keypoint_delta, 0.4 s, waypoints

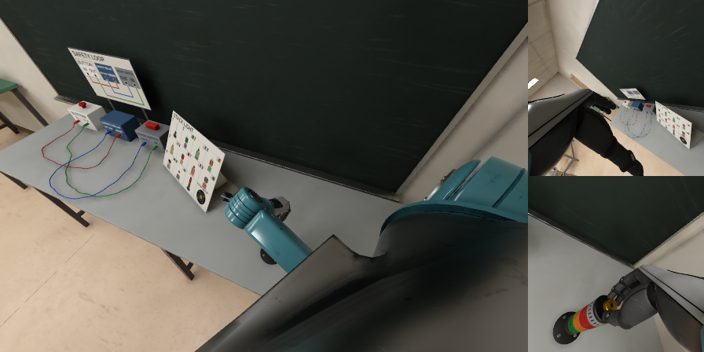R 32 579 325, 0 100 0, 78 0 63, 18, tips 15 28 125, 24 61 125, 6 61 125. L -150 -152 222, -12 98 17, 60 21 -77, 96, tips 15 12 123, 21 -106 124, 4 -106 125. Base. Camera 827, 0 75 66, 100 0 0

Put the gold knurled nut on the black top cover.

R500500501500500492498500507t500498500i500502500m500502500 L501500500499501501499500501 B500500500
